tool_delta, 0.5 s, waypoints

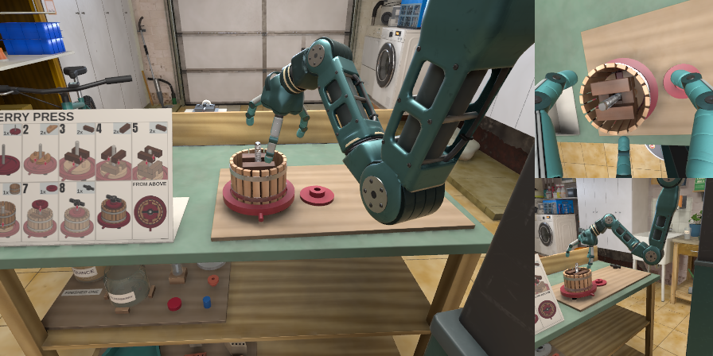R 14 265 709, -18 92 35, 77 35 -53, 130, tips 0 -72 152, 64 37 153, -64 37 153. Base. Camera 458, 0 47 88, 100 0 0

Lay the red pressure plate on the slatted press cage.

R550550493503510504466t500512500i482489500m520489500 B500500500
